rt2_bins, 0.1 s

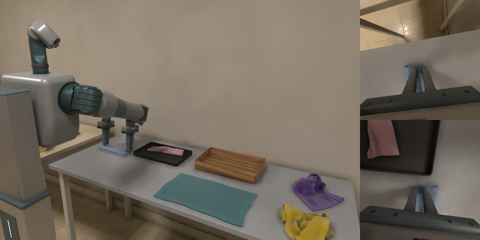R 667 55 828, -14 0 -99, -99 5 14, 18. L 670 281 827, -14 0 -99, 99 -2 -14, 17. Base. Camera -642 -1046 1532, 85 45 -28, 47 -88 1

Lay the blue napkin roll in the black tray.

0 129 128 136 128 129 128 211 129 132 136 128 128 128 220 128 128 128
